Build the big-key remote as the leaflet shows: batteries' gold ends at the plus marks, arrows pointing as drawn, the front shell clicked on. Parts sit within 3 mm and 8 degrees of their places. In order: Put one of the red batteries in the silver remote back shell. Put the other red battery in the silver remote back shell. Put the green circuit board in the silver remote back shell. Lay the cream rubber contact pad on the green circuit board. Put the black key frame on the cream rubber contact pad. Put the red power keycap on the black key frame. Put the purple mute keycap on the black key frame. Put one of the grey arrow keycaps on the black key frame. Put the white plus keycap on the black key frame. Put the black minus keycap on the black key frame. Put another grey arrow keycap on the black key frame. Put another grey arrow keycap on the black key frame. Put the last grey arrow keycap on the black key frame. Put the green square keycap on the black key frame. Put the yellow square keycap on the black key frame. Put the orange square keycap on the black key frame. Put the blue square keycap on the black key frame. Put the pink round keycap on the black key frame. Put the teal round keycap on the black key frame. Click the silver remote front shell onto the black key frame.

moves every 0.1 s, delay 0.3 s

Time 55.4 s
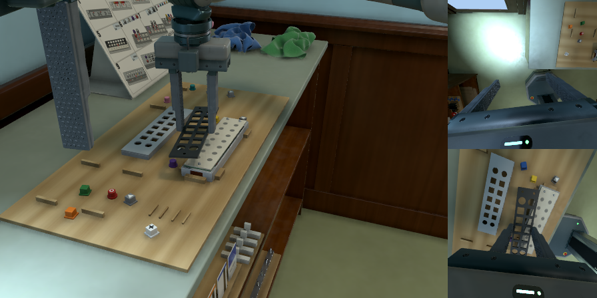C530 R488600445501600500597499475051e548532504 L467545314500600500519500598128e498499238

hold
hold
hold
hold
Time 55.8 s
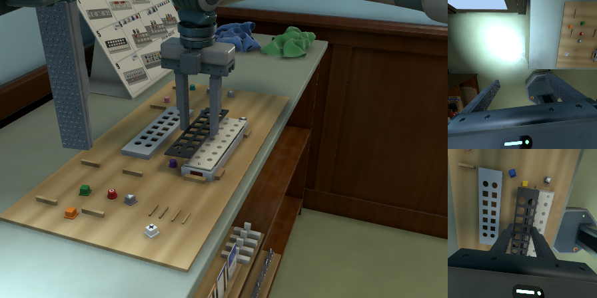C530 R489602447500600500594500467051e550533506 L467545314500600500519500598128e498499238

R501499500500501500500
R505499498
R512499496500501501500
R519499493
R525499492
R523500492500500501500
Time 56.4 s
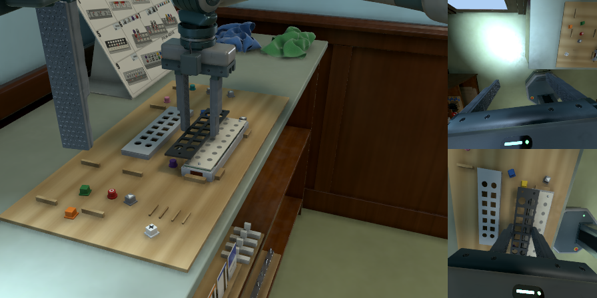C530 R490602447500600500594500466051e550534506 L466545314500600500519500598128e498499238

R517501495
R510502496
R505503498
R503503499
